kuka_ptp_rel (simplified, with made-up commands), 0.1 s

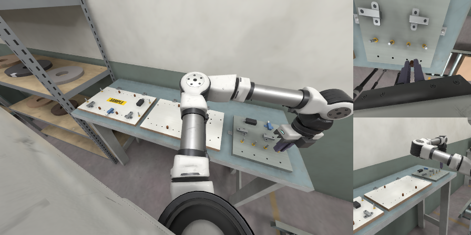R joints -30 106 84 110 73 90 71, 651 -208 67, 0 -1 -100, 48 -88 1, 10. Torso joints 578. Base. Head 28 46. Camera 241 38 493, 62 33 -72, 47 -88 0

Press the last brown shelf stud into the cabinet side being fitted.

PTP_REL {A1 -3.05, A2 -0.38, A3 -0.36, A4 0.36, A5 0.21, A6 0.37, A7 2.61}
GRIP(0.4)
